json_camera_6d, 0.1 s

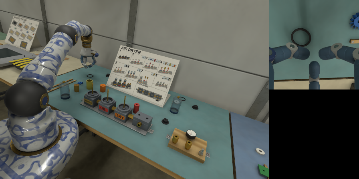R -345 -161 1082, -13 87 47, -86 13 -49, 17, tips 0 -17 133, 14 9 133, -14 9 133. Base. Camera 510, 13 -87 -48
{"arm": {"position": [-0.345, -0.161, 1.082], "rotation": [0.491, 0.471, -0.733, -0.861, 0.134, -0.491], "gripper": 0.017, "thumb": [0.000, -0.017, 0.133], "index": [0.014, 0.009, 0.133], "middle": [-0.014, 0.009, 0.133]}, "base": [0.000, 0.000, 0.000]}

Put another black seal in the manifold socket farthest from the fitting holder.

{"arm": {"position": [-0.355, -0.153, 1.104], "rotation": [0.512, 0.476, -0.715, -0.849, 0.151, -0.507], "gripper": 0.018, "thumb": [0.000, -0.017, 0.133], "index": [0.015, 0.009, 0.133], "middle": [-0.014, 0.008, 0.133]}, "base": [0.000, 0.000, 0.000]}
